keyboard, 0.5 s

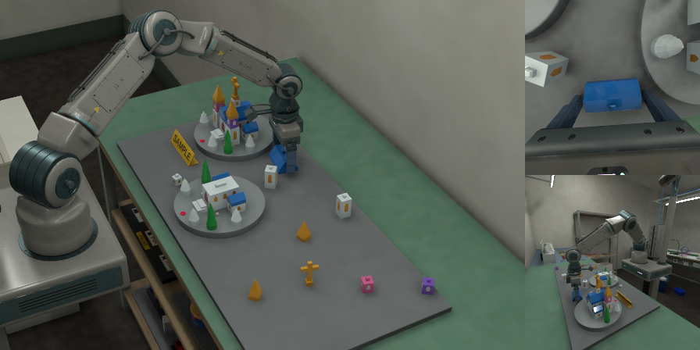R 53 1195 1638, 0 100 -1, -30 1 95, 98. Base. Camera 2052, 0 61 79, 100 0 0

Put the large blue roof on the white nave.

> f6 s1
